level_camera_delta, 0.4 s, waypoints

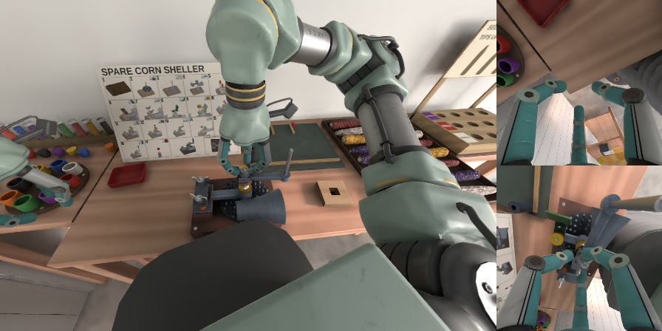R -5 271 252, -1 100 0, -14 0 -99, 24, tips 0 -19 146, 17 3 145, -19 16 148. L -386 282 163, -1 100 1, 99 1 11, 45, tips 0 30 146, 27 -15 147, -26 -16 146. Base. Head -22 47. Camera 430, 0 73 68, 100 0 0

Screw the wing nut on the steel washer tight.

R501500499501514500498t500501499i500518502m507484495 L500500500500500500501t500500500i500500500m500500500 B500500500
